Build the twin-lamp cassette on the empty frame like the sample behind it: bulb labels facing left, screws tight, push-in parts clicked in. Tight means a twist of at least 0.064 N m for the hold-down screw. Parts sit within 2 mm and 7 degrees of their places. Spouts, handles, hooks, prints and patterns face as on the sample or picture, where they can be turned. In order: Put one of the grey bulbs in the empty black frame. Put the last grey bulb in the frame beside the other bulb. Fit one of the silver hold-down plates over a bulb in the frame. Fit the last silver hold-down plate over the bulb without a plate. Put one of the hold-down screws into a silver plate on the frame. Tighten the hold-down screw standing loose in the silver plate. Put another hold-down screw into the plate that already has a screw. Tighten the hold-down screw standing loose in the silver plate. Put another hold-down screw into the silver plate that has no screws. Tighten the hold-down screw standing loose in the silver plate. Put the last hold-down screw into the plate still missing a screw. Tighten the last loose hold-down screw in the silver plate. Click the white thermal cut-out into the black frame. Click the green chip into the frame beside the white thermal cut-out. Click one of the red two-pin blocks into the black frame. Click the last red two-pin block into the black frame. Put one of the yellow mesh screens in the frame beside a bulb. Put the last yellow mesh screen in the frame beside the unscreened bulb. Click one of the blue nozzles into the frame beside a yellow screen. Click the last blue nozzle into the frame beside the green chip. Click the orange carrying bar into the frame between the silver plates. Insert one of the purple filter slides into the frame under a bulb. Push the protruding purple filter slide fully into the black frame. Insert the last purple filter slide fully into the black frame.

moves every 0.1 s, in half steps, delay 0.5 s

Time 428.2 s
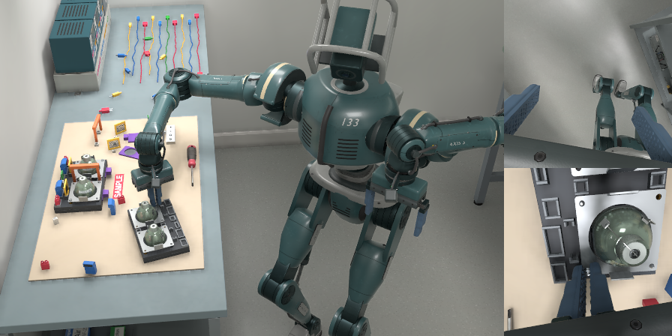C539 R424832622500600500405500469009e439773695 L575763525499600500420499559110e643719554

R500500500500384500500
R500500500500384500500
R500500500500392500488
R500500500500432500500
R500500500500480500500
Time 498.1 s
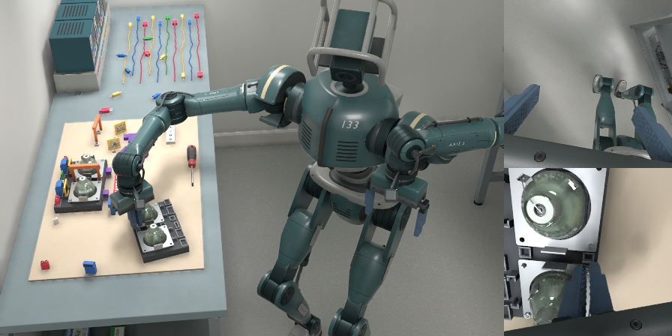C539 R413832599500600500411500455007e436779670 L575763525499600500420499559110e643720554

R500500500500616500500
R500500500500616500500
R500500500500616500500
R500500500500616500500
R500500500500616500500
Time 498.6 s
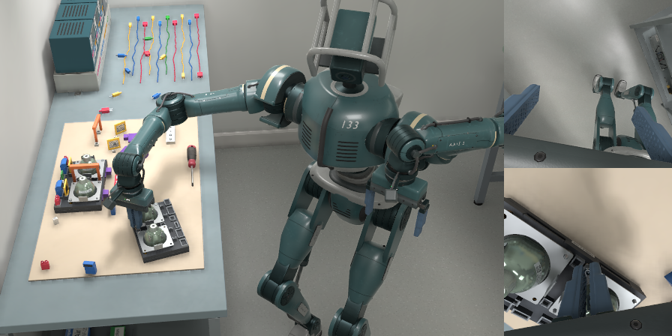C539 R413832599500600500422500562007e436780670 L575763525499600500420499559110e643720554

R500500500500616500500
R500500500500612500500
R500500500500586500500
R500500500500474500500
hold
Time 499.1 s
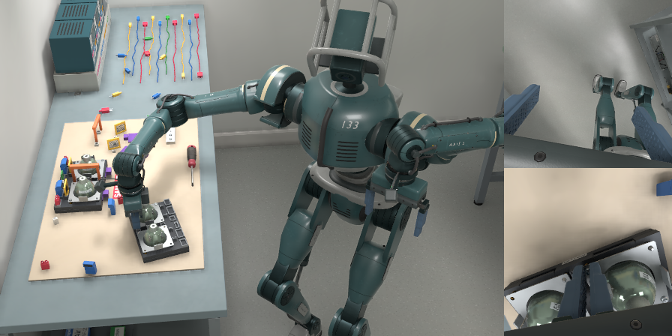C539 R413832599500600500513500599007e436781670 L575763525499600500420499559110e643720554

hold
hold
hold
R500500500500516500500
R500500500500528500500
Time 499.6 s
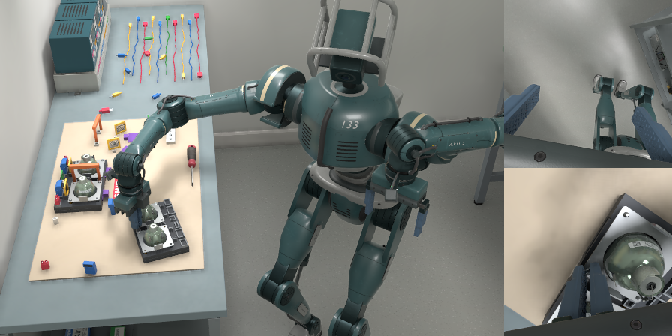C539 R413832599500600500532500595007e436782670 L575763525499600500420499559110e643720554

R500500500500524500500
hold
hold
R500500500500500500510
R500500500500500500506
hold
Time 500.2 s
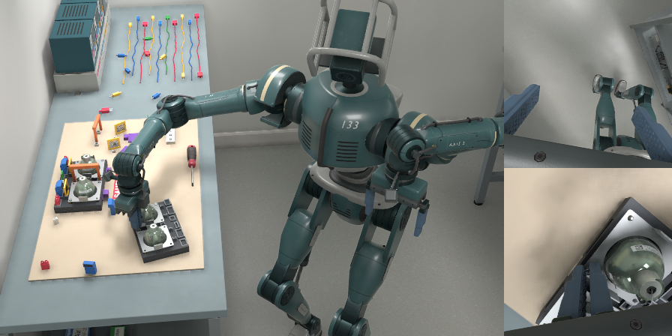C539 R413832599500600500543501590007e436782670 L575763525499600500420499559110e643720554

hold
hold
hold
R500486500
R500470500
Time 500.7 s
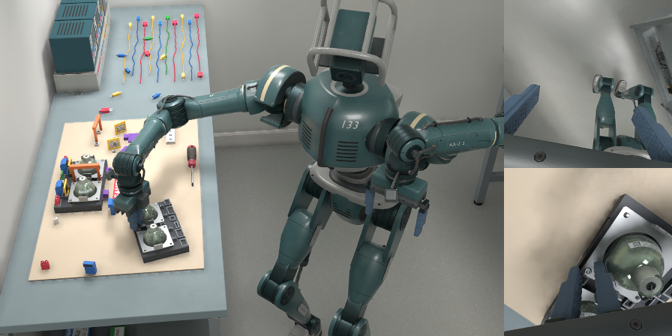C539 R413832599500600500544501590013e436782670 L575763525499600500420499559110e643720554

R500446504500498500500
R501432512500494500500
R503440529500484500500
R505462550500470500508
R506484578500456500500
R509496598500444500500
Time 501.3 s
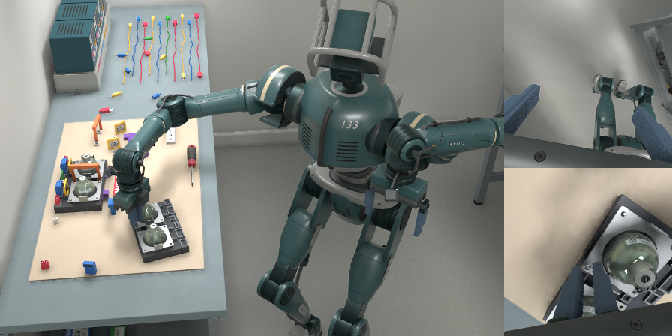C539 R413826599500600500544500590013e436780670 L575763525499600500420499559110e643720554

R512500613500436500500
R512500622501430498500
R512500626501428498500
R511500624501428498500
R513500625500428500500
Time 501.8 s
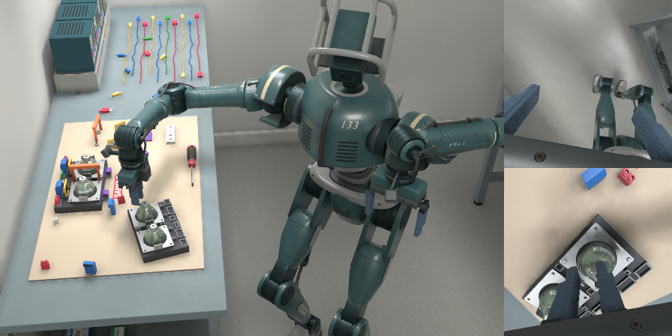C539 R415817614499600499514501599021e437776685 L575763525499600500420499559110e643720554

R512500626500428500500
R512500626500428500500e580454593
R510502626500428500500
R510504626500426500500
R512508626501426498500
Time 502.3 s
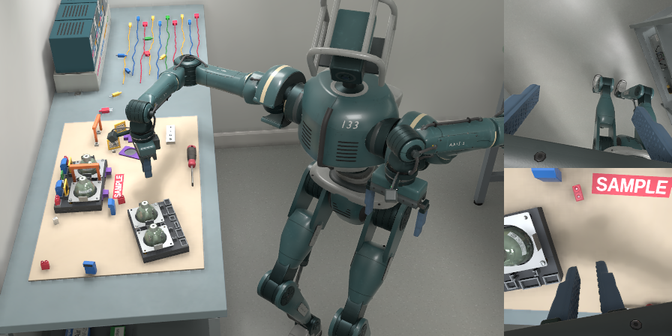C539 R418817649499600500447500585021e449767714 L575763525499600500420499559110e643720554

R513520625501428498500e583476549
R513532625502428501500e581490543
R511544624502428501500
R511550619502430501500
R510550600500440500500
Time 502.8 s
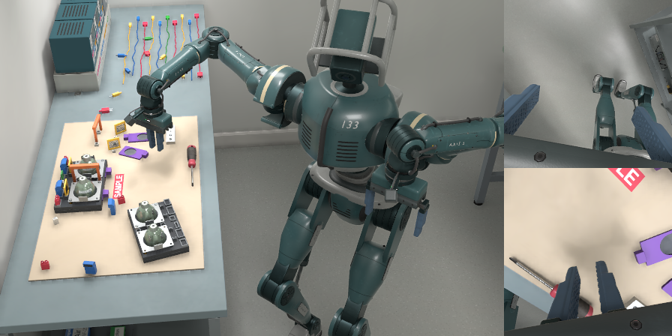C539 R421818679500600500409500542021e471755735 L575763525499600500420499559110e643720554

R509542582500452500500
R504530556502466501500
R504518536502478501500e515506506
R501508514e505508503
hold
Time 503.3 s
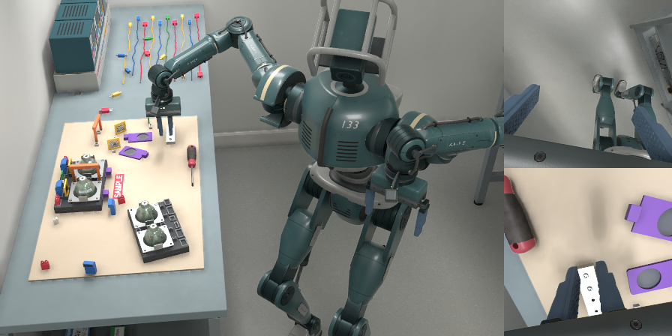C539 R425830711500600500402500479021e488753743 L575763525499600500420499559110e643720554

hold
hold
hold
R500506500
R500512500
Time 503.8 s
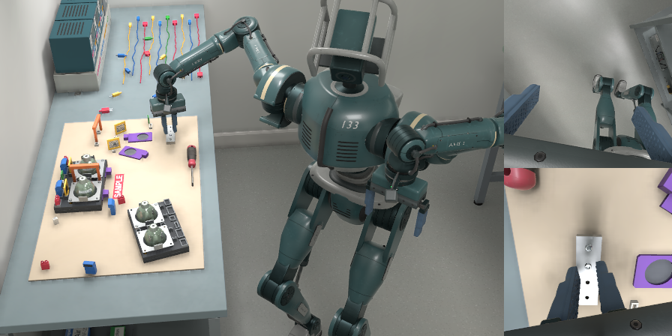C539 R425833718499600500406500467021e491755744 L575763525499600500420499559110e643720554

R500516500
R500514500
R500508500
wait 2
R500500500500500500486
hold
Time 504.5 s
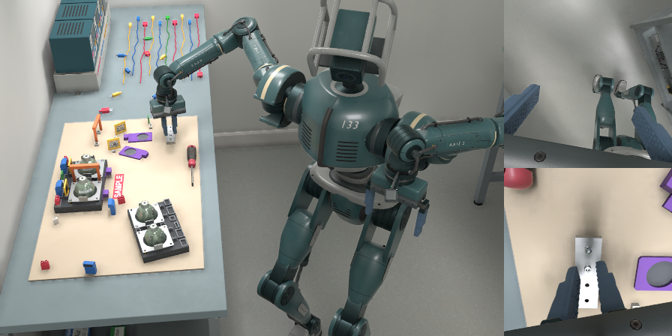C539 R426836718499600500406500467021e491755744 L575763525499600500420499559110e643720554

hold
hold
hold
hold
hold
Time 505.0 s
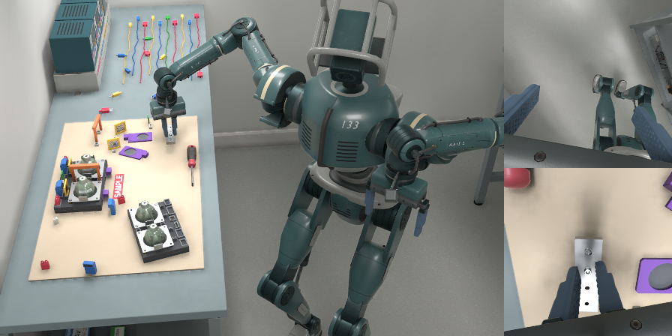C539 R425836718499600500406500467008e490755744 L575763525499600500420499559110e643720554

hold
R499486497500498500500
R499470493
R502446476500492500500
R503430456500486500500e501490498
R505440430500478500500e487498495
R507462406498472499500
R508482387499464497500
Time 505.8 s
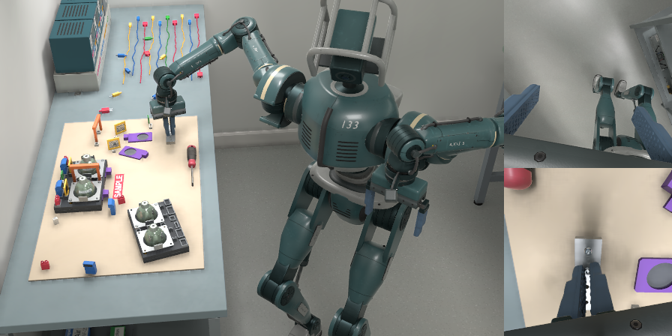C539 R425833717499600500406500466007e491754744 L575763525499600500420499559110e643720554

R507494377501460498500
R507500372500460500500
R508500370499460502500
R510500371500460500500e413534451
R511500370498460499500
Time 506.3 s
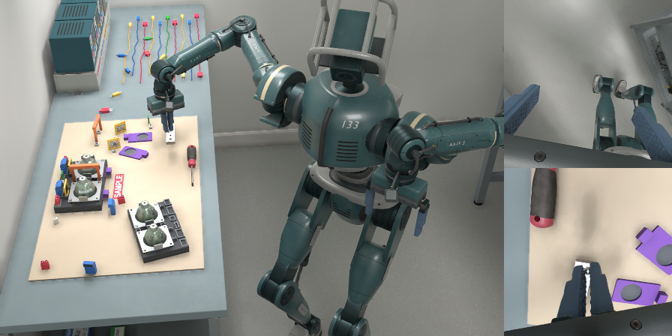C539 R427821698500600500415500447007e485753742 L575763525499600500420499559110e643720554

R508500370498460499500
R510500371500460500500
R509502373500460500500
R509504373500460500500
R510508371498460499500
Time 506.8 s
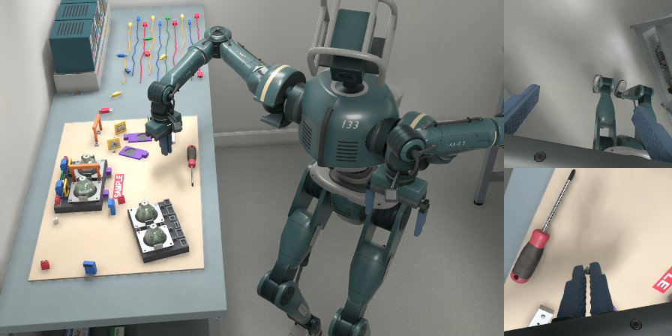C539 R429821664500600500440500420007e463760730 L575763525499600500420499559110e643720554

R510512371497460501500
R509520373499460502500
R510526379500462500500e470526382
R508526396500468500500e482520398
R507520415497474501500
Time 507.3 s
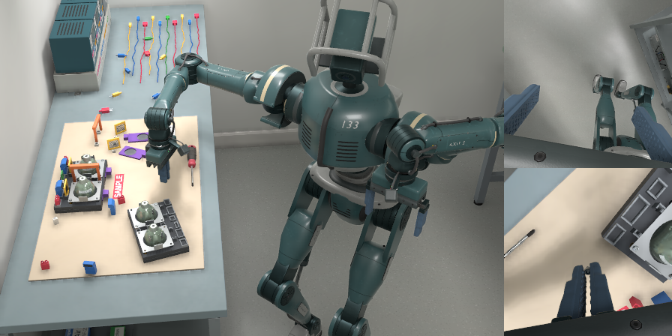C539 R431822628500600500475500403007e443771705 L575763525499600500420499559110e643720554

R506514442497480501500
R503508465500488500500
R500504484
hold
hold
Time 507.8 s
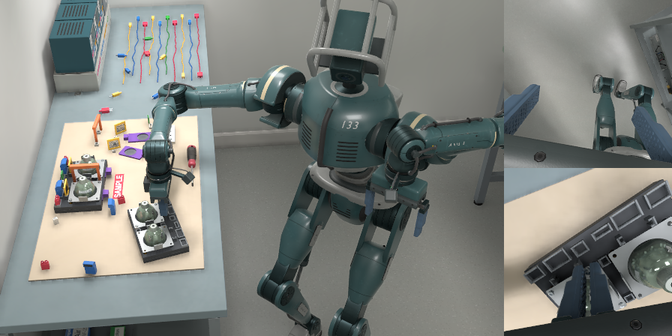C539 R433828602500600500503500400007e436779677 L575763525499600500420499559110e643720554

hold
R500502500
R500506500
R499512502499500502500
R499514502
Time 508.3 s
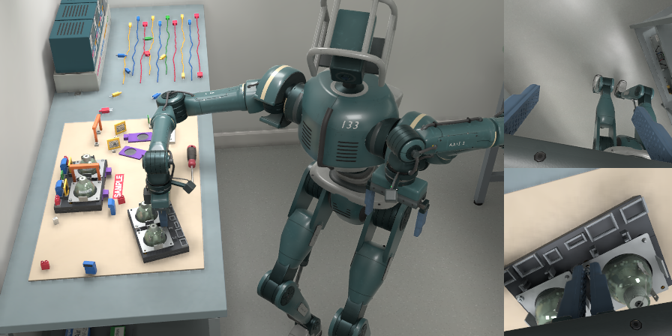C539 R433829598500600500508500400007e436780672 L575763525499600500420499559110e643720554

R500510500
hold
hold
R500504500501540498500
R500504500501580498500
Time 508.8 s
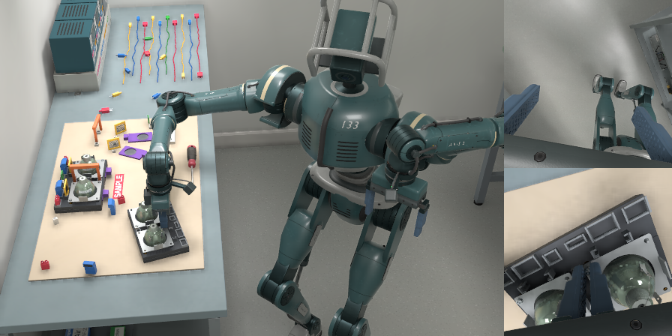C539 R433831598499600500508500400007e436780672 L575763525499600500420499559110e643720554

R500504500500600500500
R500504500500602500500
R500504500500602500500
R500504500500598500500
R500504500500576500500
R500504500500552500500
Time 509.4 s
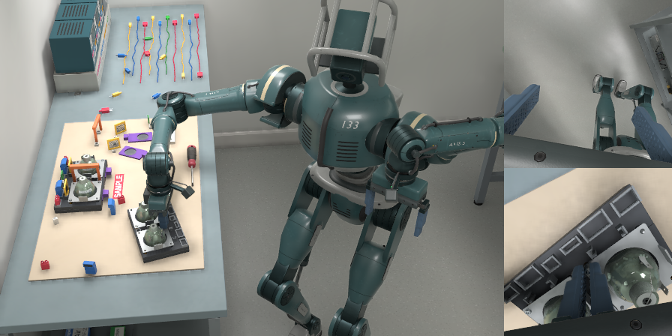C539 R433831598500600500473500404007e436781672 L575763525499600500420499559110e643720554

R500504500500538500500
R500504500500534500500
R500504500500534500500
R500504500500532500505
R500504500500520500500
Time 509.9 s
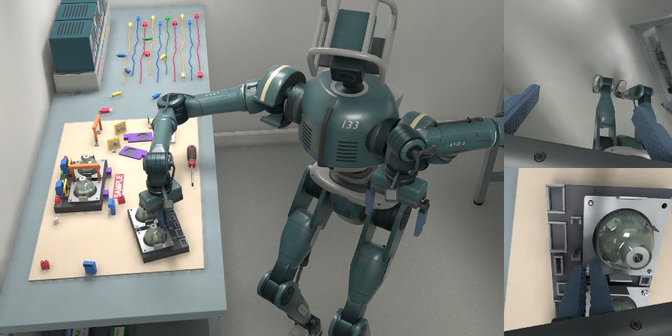C539 R433831598500600500413500450007e436782672 L575763525499600500420499559110e643720554

hold
hold
hold
hold
hold
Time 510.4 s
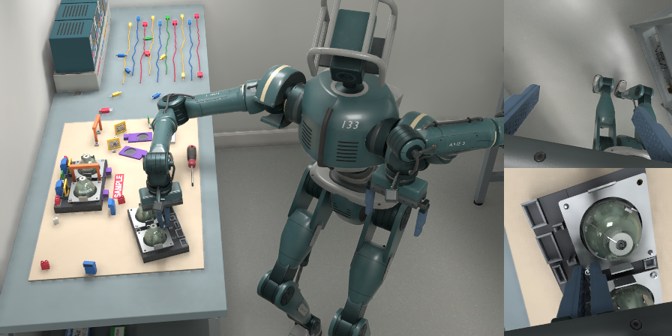C539 R433831598500600500403500477012e436783672 L575763525499600500420499559110e643720554

R500500500500494500500
R500500500500456500500
R500500500500414500500
R500500500500392500500
R500500500500388500500
R500500500500388500500
R500500500500388500500e498490499
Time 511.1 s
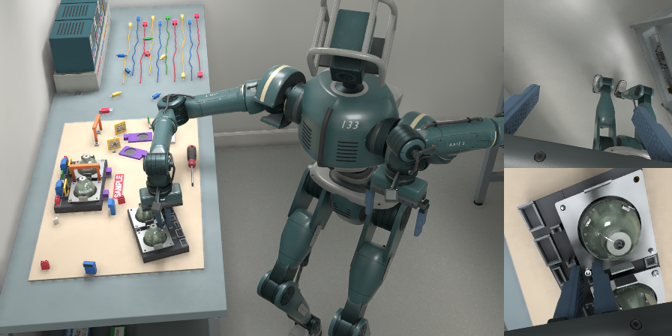C539 R433831598500600500405500468012e436783672 L575763525499600500420499559110e643720554

R500500500500388500500
R499500502500394500500
R500502500500432500500
R500504500500472500500
hold
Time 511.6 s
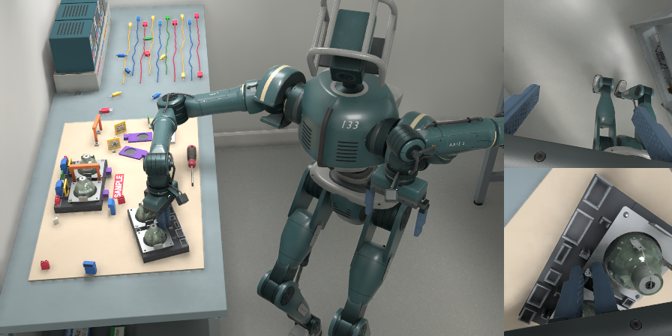C539 R433831598500600500474500403012e436781672 L575763525499600500420499559110e643720554

R500504500
hold
R500502500
hold
hold
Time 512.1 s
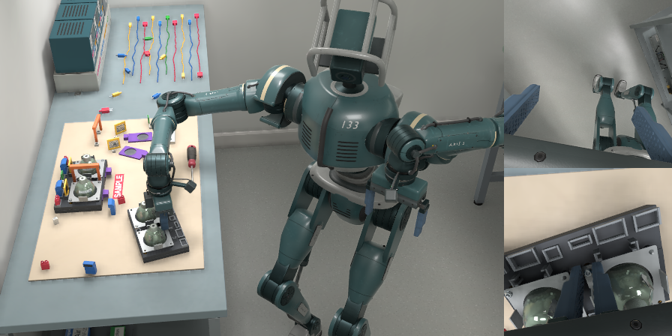C539 R433832598500600500525500403012e436781673 L575763525499600500420499559110e643720554

R500496500
R500492500500500500488
hold
R500496500500508500500
R500496500500546500500
R500496500500588500500
R500496500500610500500
R500496500500614500500
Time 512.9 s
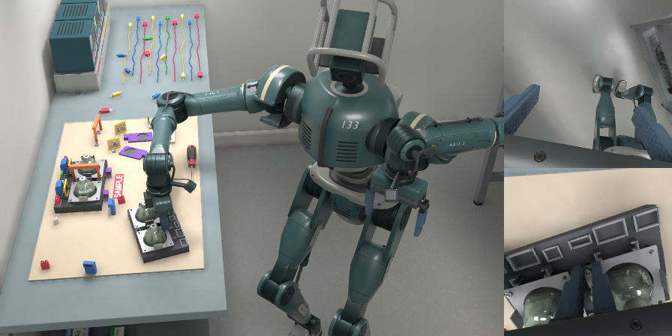C539 R433832598500600500525500403007e436780673 L574763525499600500420499559110e643720554

R500496500500616500500
R500496500500616500500
R500496500500616500500
R500496500500600500510e499496497
R500496500500524500505
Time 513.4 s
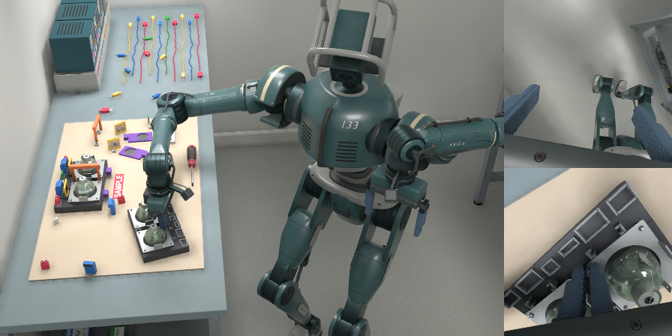C539 R433832598500600500465500406007e436781672 L574763525499600500420499559110e643720554

R500498500500442500500
R500502500500394500500
R500502500500384500500
R500500500500386500500
R502500501500386500500
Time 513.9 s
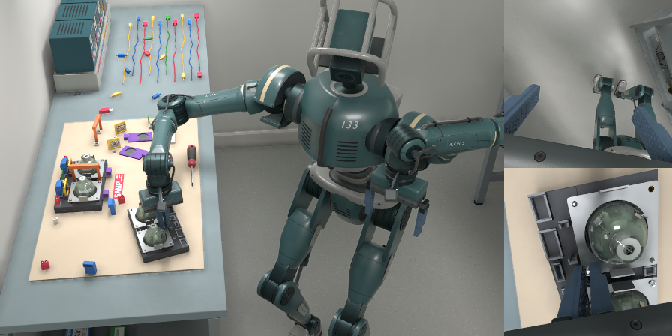C539 R433831598500600500405500468012e436782672 L575763525499600500420499559110e643720554

R500500500500386500500
R500500500500392500488
R500500500500430500500
R500500500500478500500
R500500500500540500500
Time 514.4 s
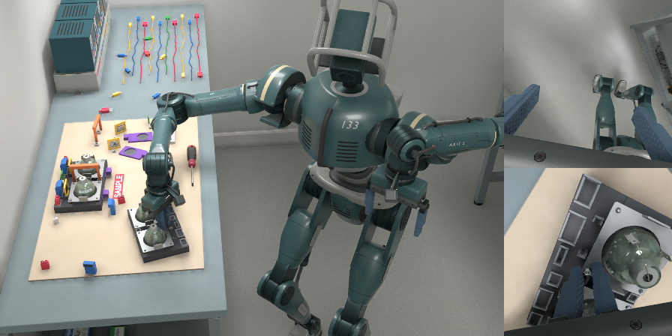C539 R433831598500600500463500407012e436781672 L575763525499600500420499559110e643720554

R500500500500588500500
R500500500500610500500
R500500500500614500500
R500500500500614500500e500498500
R500500500500616500500
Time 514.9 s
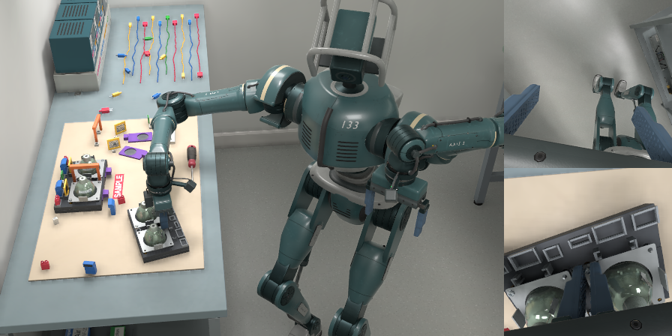C539 R433831598500600500520500402007e436781672 L575763525499600500420499559110e643720554

R500500500500616500500
R500500500500600500510
R500500500500524500505
R500500500500442500500
R500500500500394500500
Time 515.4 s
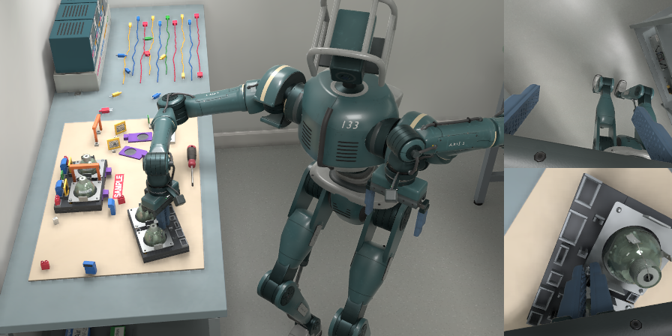C539 R433831598500600500431500428007e436781672 L575763525499600500420499560110e643720554

R500500500500384500500
R500500500500384500500
R500500500500384500500
R500500500500386500500
R500500500500392500488
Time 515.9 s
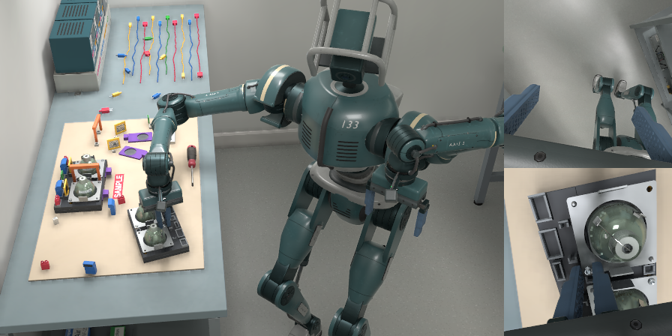C539 R433831598500600500423500437012e436781672 L575763525499600500420499559110e643720554

R500500500500430500500
R500500500500480500500
R500500500500542500500
R500500500500588500500
R500500500500610500500
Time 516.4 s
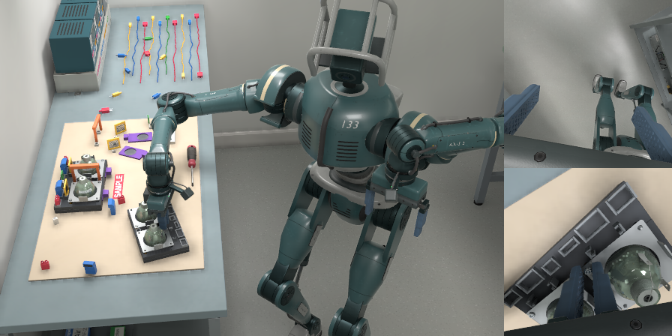C539 R433831598500600500513500401008e436781672 L575763525499600500420499559110e643720554

R500500500500614500500e499496502
R500500500500616500500
R500500500500616500500
R500500500500616500500
R500500500500600500510
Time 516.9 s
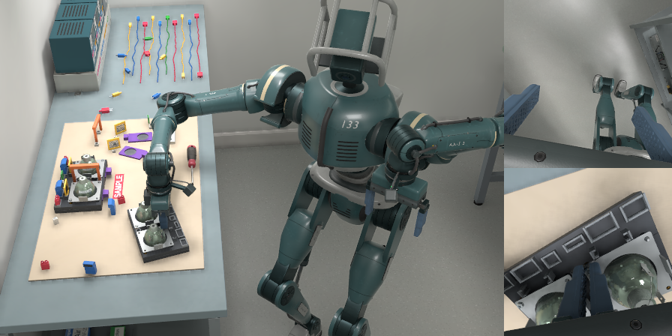C539 R433831598500600500484500401007e436781672 L575763525499600500420499559110e643720554

R500500500500524500506
R500500500500442500500
R500500500500394500500
R500500500500386500500
R500500500500386500500
